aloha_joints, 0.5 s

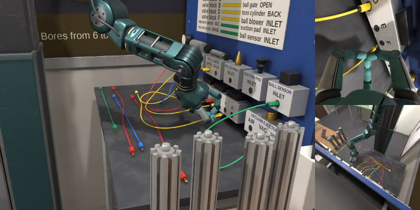R joints 43 7 67 36 -91 -7, 440 -143 44, 68 7 -73, 46 -82 34, 1, tips 0 -10 137, 5 3 134, -9 5 138. Torso joints 841. Base. Camera 55 -895 375, 25 91 -34, 97 -26 1
[0.747, 0.126, 1.172, 0.622, -1.582, -0.123, 0.00, 0.000, -0.010, 0.137, 0.005, 0.003, 0.134, -0.009, 0.005, 0.138, 0.841, 0.000, 0.000, 0.000]

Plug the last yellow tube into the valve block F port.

[0.708, 0.139, 1.184, 0.625, -1.574, -0.037, 0.00, 0.000, 0.006, 0.126, -0.009, -0.005, 0.122, 0.009, -0.005, 0.121, 0.841, 0.000, 0.000, 0.000]
